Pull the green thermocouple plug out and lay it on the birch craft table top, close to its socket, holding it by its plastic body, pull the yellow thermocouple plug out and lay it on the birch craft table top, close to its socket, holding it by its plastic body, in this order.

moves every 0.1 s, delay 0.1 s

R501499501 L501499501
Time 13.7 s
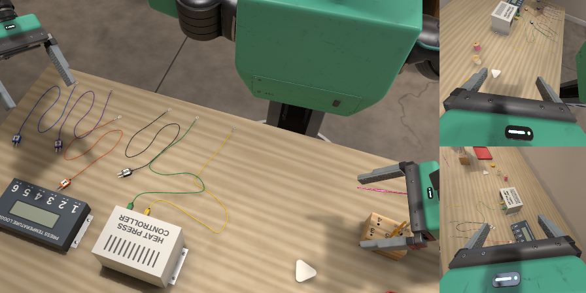C557 R425638359546562436445464425110e411635481 L562662315427567512515498599110e672685320

B495501500
B484504500
B469508500
B456511500
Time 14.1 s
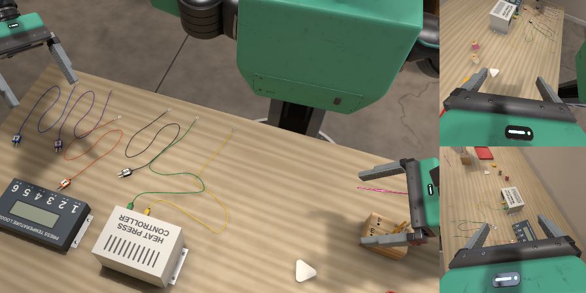C557 R427639362547562437445464425110e413635483 L563663319427567513515498599110e674685323

B448513500
B447513500
B451512500
B461510500
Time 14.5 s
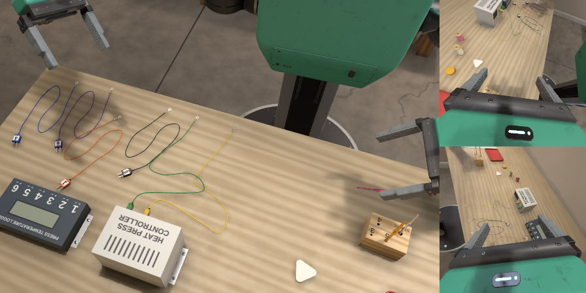C557 R439638383546562436445464425110e424635502 L575662340427567512515499599110e685685342

B475507500
B489503500
hold
hold
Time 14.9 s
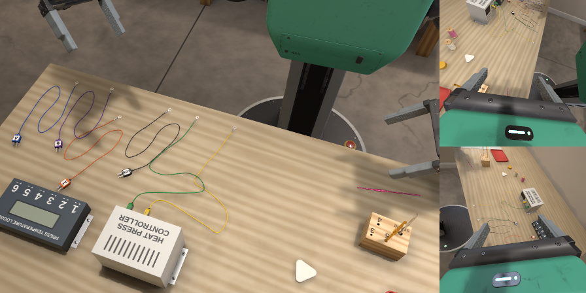C557 R444638391546562436445464425110e429635512 L580662347427567512515498599110e691685352

hold
hold
L502499502
hold
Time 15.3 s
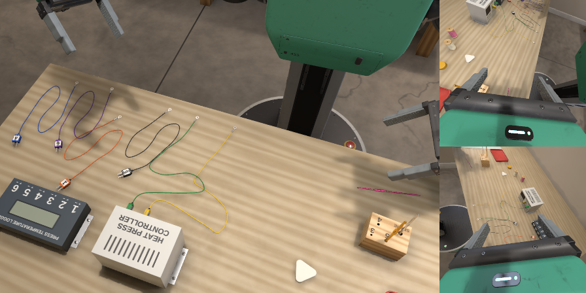C557 R443638390546562436445464425110e429635512 L580662347427567512515498599110e690685352

hold
hold
hold
R504500493500505499490
R506502485501510497479
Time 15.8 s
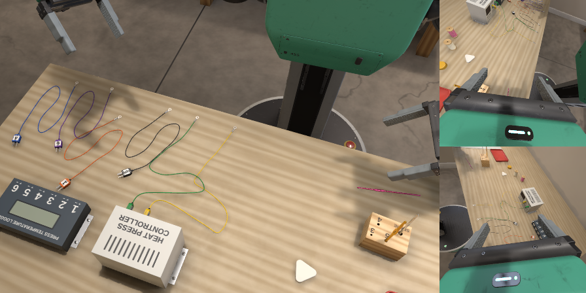C557 R443638390546562436445464425110e429635512 L580662347427567512515498599110e691685352

R509505476501513496500
R511507470501516495490
R513509466501518495500
R514510463501519495489
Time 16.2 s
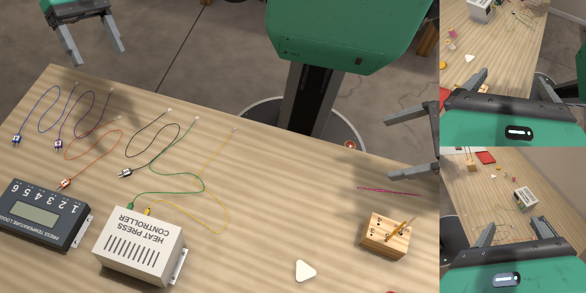C557 R446641380538561430430469436079e427632508 L580662347427567512515498599110e691685352

R514512462500519495500
R513515462500519495490
R512516464500518494500
R512518464501518494490
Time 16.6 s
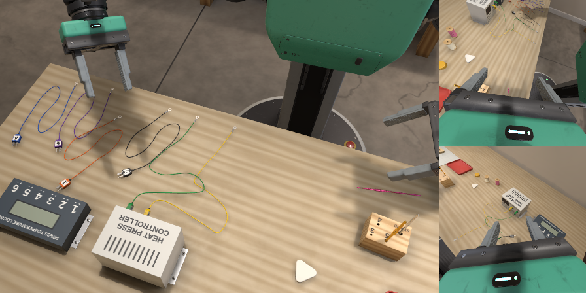C557 R452647364521560423413476457058e420632495 L580662347427567512515498599110e691685352

R511521466501519495500
R510523467501519495489
R508526470500519495500
R507529472501519495500e494529451
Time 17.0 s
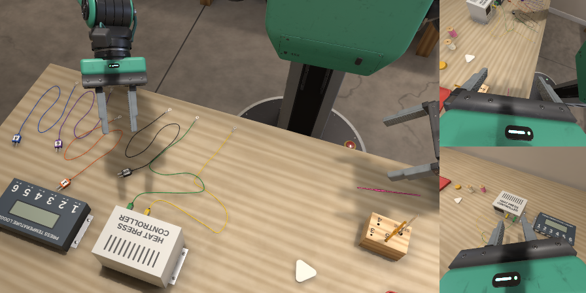C557 R456656349506560420403485482038e413643474 L580662347427567512515498599110e691685352

R505533476501519495500
R504535479501519495500
R501535485501519495500
R499532490501518495500
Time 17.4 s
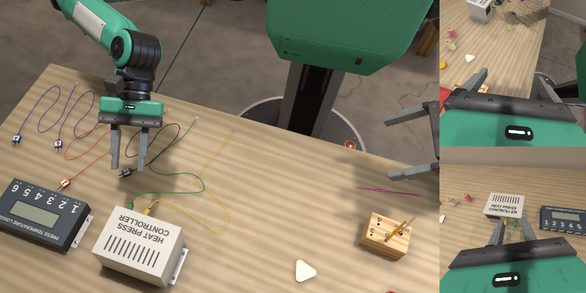C557 R458670337489562422401493509037e412655454 L580662347427567512515498599110e691685352

R499526495501515496500
R499519498501512497500
R499510500
R500503500500502499500
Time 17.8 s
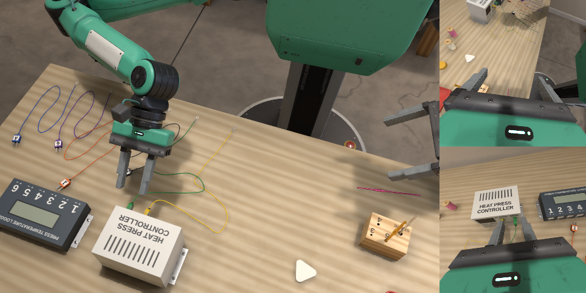C557 R458682334475564427405500532037e414664445 L580662347427567512515498599110e691685352

hold
hold
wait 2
R501498502
hold
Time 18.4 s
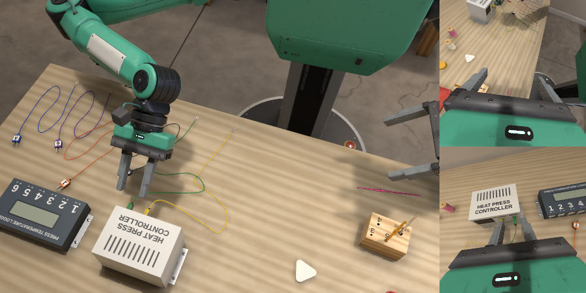C557 R458683334475564428406500533037e414665445 L580662347427567512515498599110e691685352

hold
hold
R498506497500500501495
R497513494500500501489
R496517493500501500500
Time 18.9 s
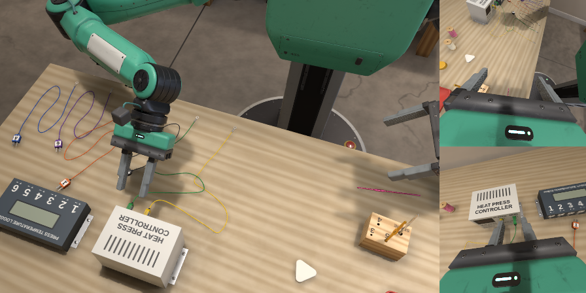C557 R457684334474564428406500533032e414665445 L580662347427567512515498599110e691685352

R497516493
R498513494
R499509496
R499504499
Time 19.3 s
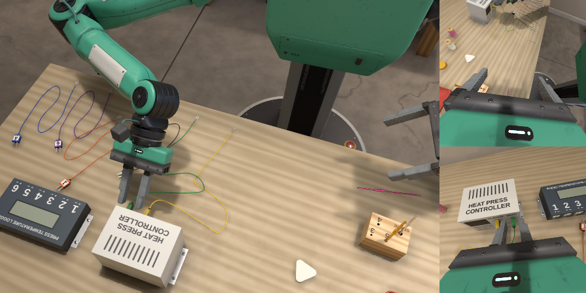C557 R456691330474564428406500534026e415668444 L580662347427567512515498599110e691685352

hold
hold
R500499501500500500473
hold
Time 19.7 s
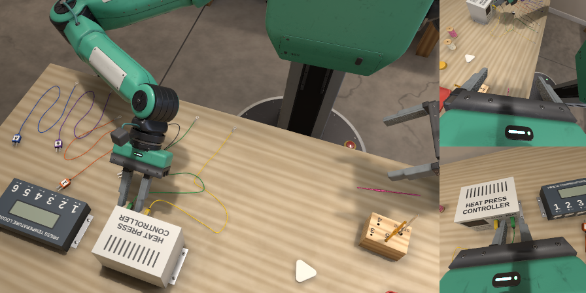C557 R455693330474564428406500534026e415669444 L580662347427567512515498599110e691685352

hold
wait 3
R501499502
R502499504
R503498507
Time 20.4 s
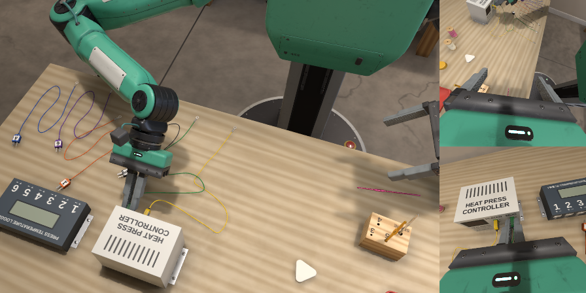C557 R455693330474564428406500534007e415669444 L580662347427567512515498599110e691685352

R504498510e499495502
R505499512
R505499511
R504499509
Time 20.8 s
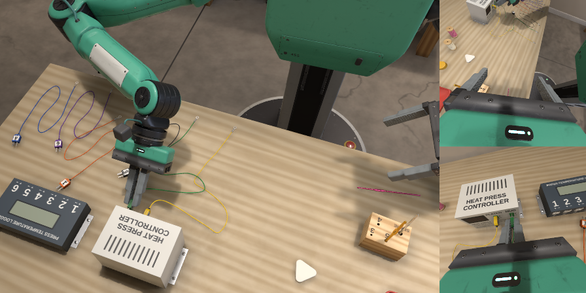C557 R457693333474564428406500534007e415667446 L580662347427567512515498599110e691685352

R503499508
hold
hold
hold
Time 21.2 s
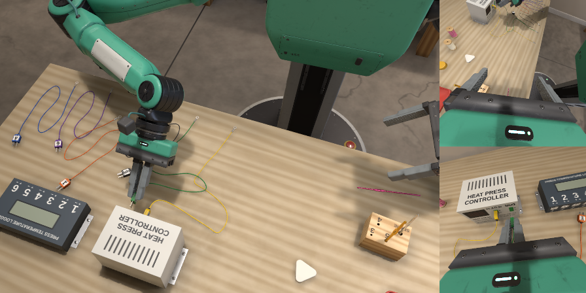C557 R458692336474564428406500534007e414666447 L580662347427567512515498599110e691685352

R500504505
R499508508
R499512510
R499513509
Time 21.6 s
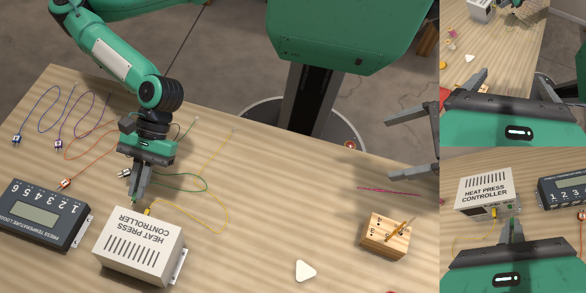C557 R457694337474564428406500534007e414666449 L580662347427567512515498599110e691685352

R499514507
R499514504
R500512503
R500510503
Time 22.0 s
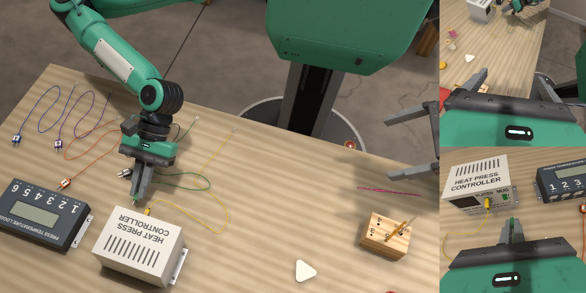C557 R457701340474564428406500534007e414667453 L580662347427567512515498599110e691685352

R500507502
R500504501
R501502501
hold
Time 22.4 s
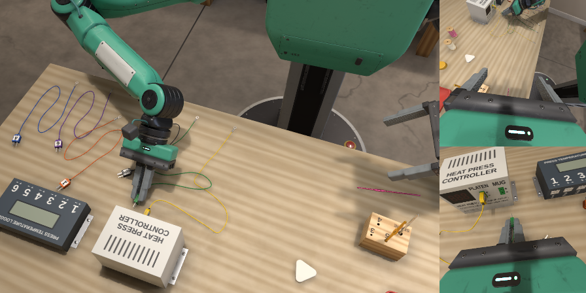C557 R457704340474564428406500534007e414667453 L580662347427567512515498599110e691685352

hold
R501499500500500500519
hold
R500499501
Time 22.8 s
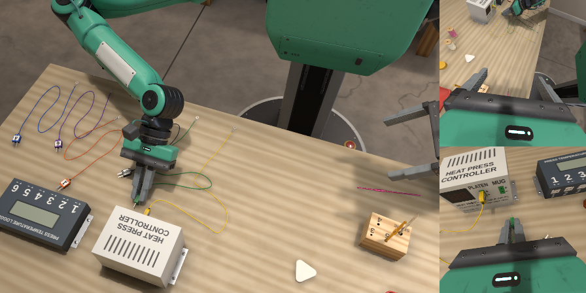C557 R457705340474564428406500534019e414668453 L580662347427567512515498599110e691685352

hold
R500497501
R501489501
R501479500
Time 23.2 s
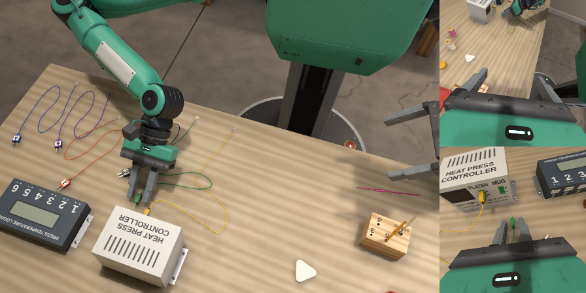C557 R457704340474564428406500534026e414668453 L580662347427567512515498599110e691685352

R503468498
R506462495e499493485
R514466488500499500500
R520473482
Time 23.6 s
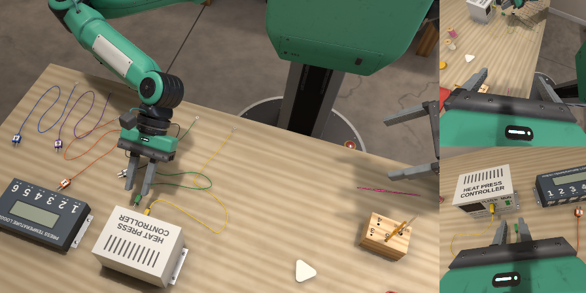C557 R458692339474564428406500534026e414665450 L580662347427567512515498599110e691685352

R519484482
R515492486
R509497493
hold
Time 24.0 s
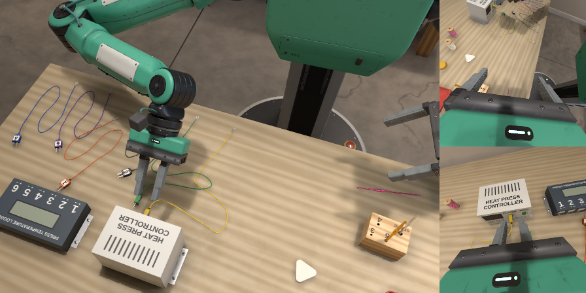C557 R465685332474565428406500534026e416669437 L580663347427567512515498599110e691685352

hold
R500499501
R500500500
R499505496
R498510493
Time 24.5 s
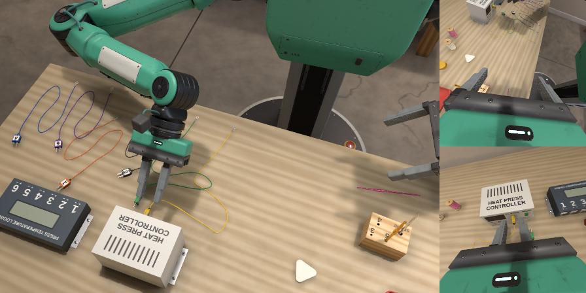C557 R466685331474564428406500534026e417669436 L580662347427567512515498599110e691685352

R497513492
R497514492500501500500
R498512494
R499508496
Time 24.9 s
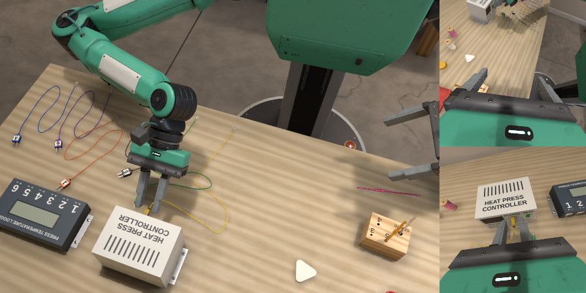C557 R465690328474564428406500534026e418672435 L580662347427567512515498599110e691685352

hold
hold
R500499501500500500474
hold
hold
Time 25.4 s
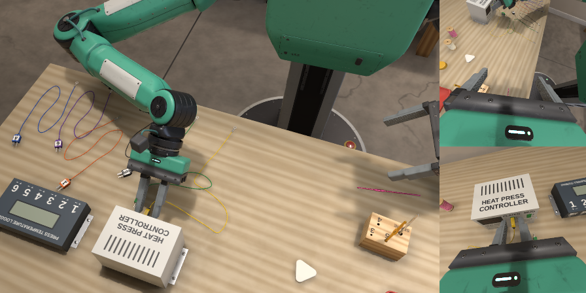C557 R464693326474565428406500534026e418673434 L580662347427567512515498599110e691685352

hold
hold
hold
hold
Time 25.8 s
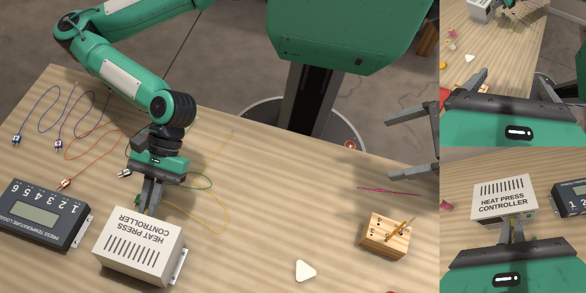C557 R464693326474565428406500534007e418673434 L580662347427567512515498599110e691685352

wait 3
R502499502
R502499504
R504499507
R505499510500500500500
R505499512
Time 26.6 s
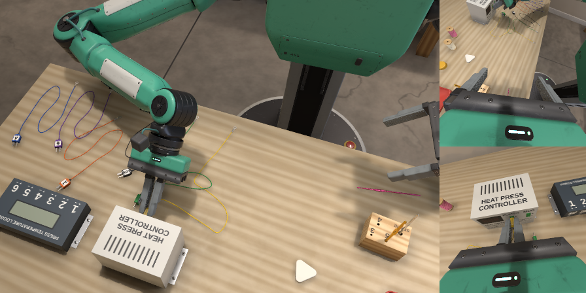C557 R465693327473564428406500535007e418673435 L580662347427567512515498599110e691685352

R505499511
R503499509
R503499508
R502499505
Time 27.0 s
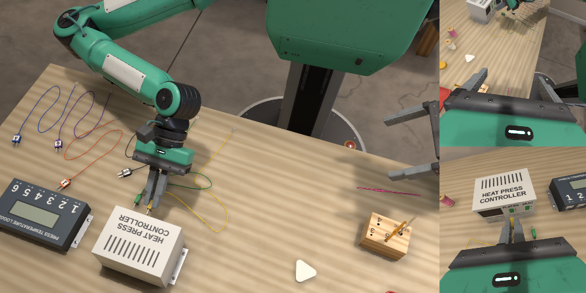C557 R466693332473564428406500535007e417673437 L580662347427567512515498599110e691685352

hold
hold
R503503503
R506508506
R507512507e501503501
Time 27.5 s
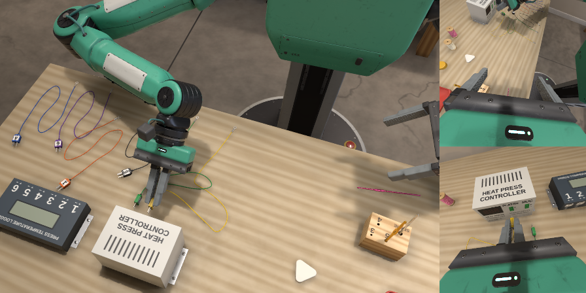C557 R467693333473564428406500535007e417673437 L580662347427567512515498599110e691685352

R507514506
R505515504
R504514503
R502512503
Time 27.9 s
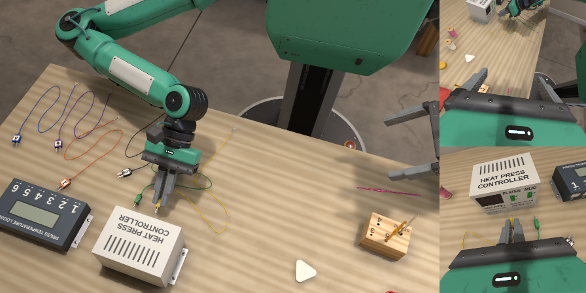C557 R470699335473564428406500535007e418675438 L580662347427567512515498599110e691685352

R501510502
R501507501
R501505501
hold
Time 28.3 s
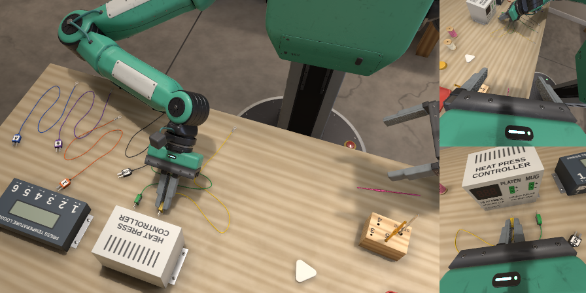C557 R470704335473564428406500534007e419677439 L580662347427567512515498599110e691685352

hold
R500500501500500500519
hold
hold
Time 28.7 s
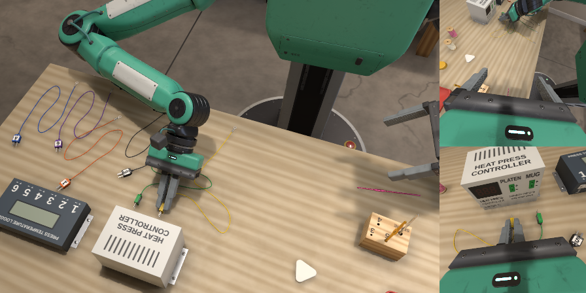C557 R470705335473564428406500535015e419677439 L580662347427567512515498599110e691685352

hold
R500497500
R500490500
R500482501499500500500
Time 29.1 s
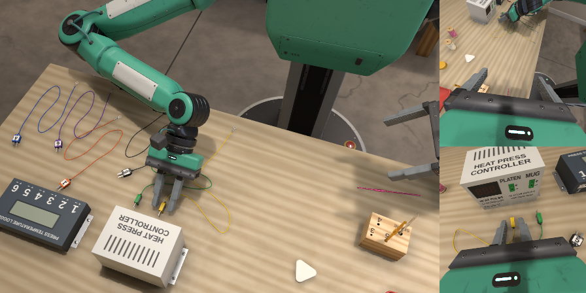C557 R470705335473564428406500535026e419677439 L580662347427567512515498599110e691685352

R501473502498500501500
R501465502498500501500
R502460504498500501500e496485493
R502459507498500501500
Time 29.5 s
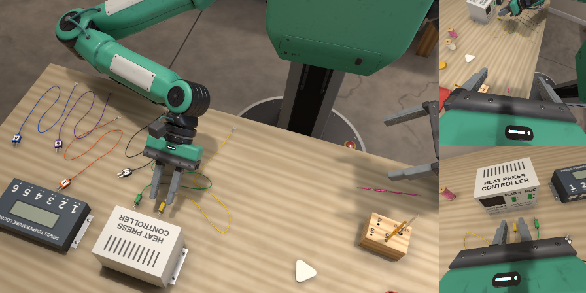C557 R470694336473562427406500535026e418674438 L580662347427567512515498599110e691685352

R503462508498500501500
R503467508498500501500
R503474507498500500500
R502482505
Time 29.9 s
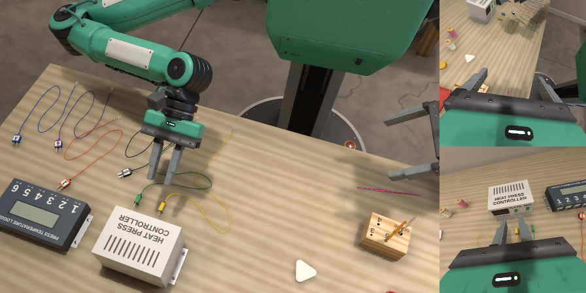C557 R472678339472560425406500534026e416668436 L580662347427567512515498599110e691685352

R501490503499500501500
hold
hold
hold
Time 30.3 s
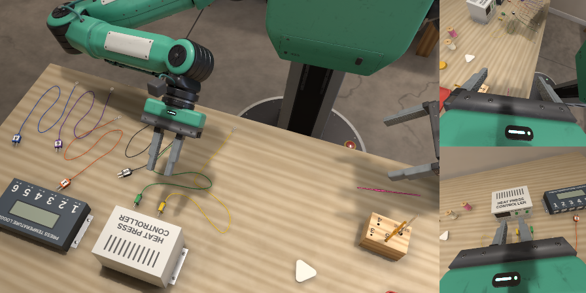C557 R472673340472559424406499534026e416667435 L580662347427567512515498599110e691685352

hold
hold
hold
hold
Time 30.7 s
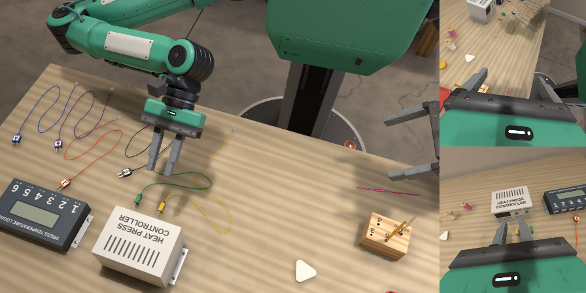C557 R472673340472559424406499534026e416667435 L580662347427567512515498599110e691685352

hold
hold
hold
hold
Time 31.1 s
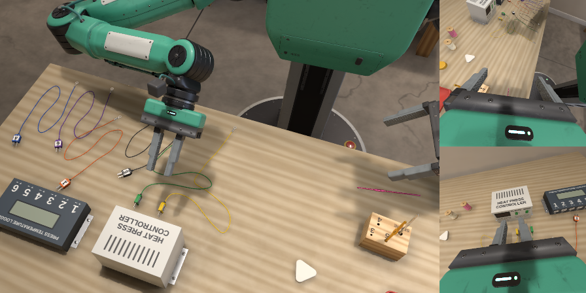C557 R472673340472559424406499534026e416667435 L580662347427567512515498599110e691685352

done
